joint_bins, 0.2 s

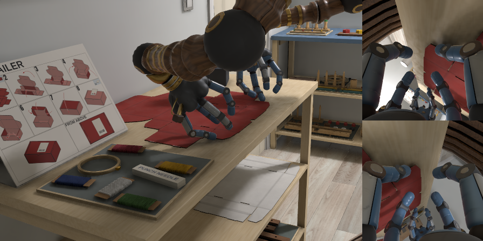R joints 69 44 -104 94 86 -93 -94, 445 -173 52, -50 49 -72, -40 61 69, 64, tips 0 -45 180, 39 0 179, 0 39 179, -39 0 179. L joints 68 47 -106 94 89 -89 -94, 445 169 51, -49 -49 -72, 40 61 -69, 66, tips 0 46 181, 39 0 179, 0 -39 179, -39 0 179. Torso joints 504. Base. Camera -83 1254 485, 49 -81 -33, -86 -51 -5

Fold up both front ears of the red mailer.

128 129 129 132 129 127 131 64 128 130 128 128 128 128 128 128 128 128 128 128 128 129 129 132 129 127 131 66 128 125 127 128 128 128 128 128 128 128 128 128 128 128 128 128
